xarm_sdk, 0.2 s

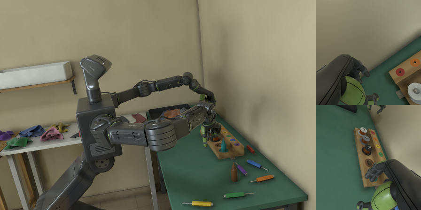R 491 -199 122, -7 7 -100, 66 75 1, 52, tips 15 13 124, 24 80 126, 7 81 125, -10 40 66, -21 39 60. L 675 189 148, 3 -4 -100, -99 16 -4, 25, tips 15 -19 124, 15 -75 125, 6 -43 74, -10 -40 66, -21 -39 60. Base. Camera 55 -1254 663, 20 94 -29, 96 -24 -12
right.set_servo_cartesian([490.6, -199.2, 122.0, 179.7, -5.5, 139.0])
right.set_gripper_position(464)
right.move_thumb(14.8, 13.2, 124.4)
right.move_index(23.9, 80.5, 125.6)
right.move_middle(6.6, 80.6, 125.2)
right.move_ring(-10.1, 40.0, 65.6)
right.move_little(-21.2, 39.0, 59.5)
left.set_servo_cartesian([674.7, 189.4, 148.2, -177.7, -1.9, -99.2])
left.set_gripper_position(221)
left.move_thumb(15.0, -18.9, 124.3)
left.move_index(15.3, -74.6, 124.9)
left.move_middle(6.5, -43.3, 74.3)
left.move_ring(-9.7, -40.0, 65.9)
left.move_little(-21.4, -38.8, 59.7)
base.move(0.0, 0.0, 0.0)

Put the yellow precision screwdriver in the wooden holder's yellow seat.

right.set_servo_cartesian([469.0, -241.4, 119.2, 179.6, -7.2, 141.3])
right.set_gripper_position(465)
right.move_index(23.8, 80.7, 125.6)
right.move_middle(6.6, 80.6, 125.1)
right.move_ring(-10.2, 40.5, 65.2)
right.move_little(-21.4, 39.5, 59.1)
left.set_servo_cartesian([674.8, 189.8, 148.1, -177.7, -1.9, -99.2])
left.move_thumb(15.1, -18.7, 123.7)
left.move_index(15.5, -75.2, 125.0)
left.move_middle(6.5, -43.3, 74.4)
left.move_ring(-9.8, -39.9, 65.9)
left.move_little(-21.3, -39.2, 59.9)
base.move(0.1, 0.2, 0.0)
